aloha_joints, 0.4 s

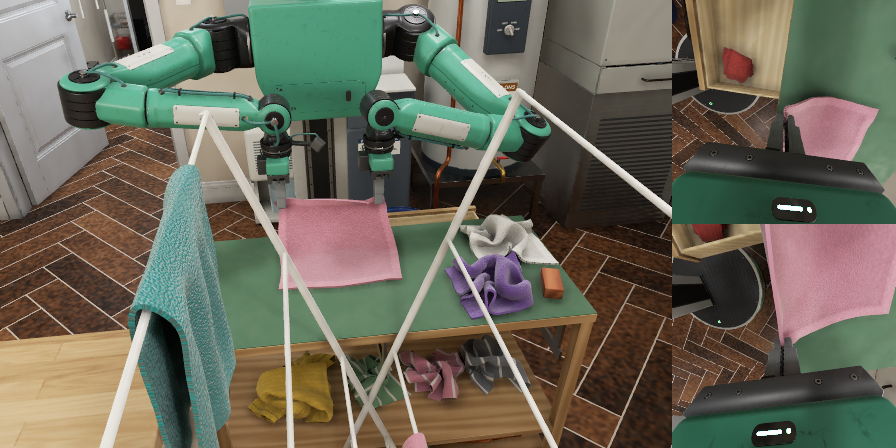R joints 88 38 -100 129 81 -83 2, 414 -119 932, 0 -1 -100, 100 -2 0, 3. L joints 57 33 -67 126 -111 108 172, 426 103 929, 0 0 -100, 100 -2 0, 4. Torso joints 651. Base. Camera 1498 -81 1531, -85 7 -53, 10 99 -4
[1.000, 0.580, -1.168, 2.192, -1.930, 1.882, 3.010, 0.04, 1.532, 0.668, -1.746, 2.243, 1.415, -1.449, 0.037, 0.02, 0.651, 0.000, 0.000, 0.000]

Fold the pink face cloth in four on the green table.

[1.085, 0.583, -1.206, 2.118, -1.857, 1.843, 2.976, 0.00, 1.552, 0.661, -1.725, 2.163, 1.478, -1.459, -0.045, 0.00, 0.651, 0.000, 0.000, 0.000]
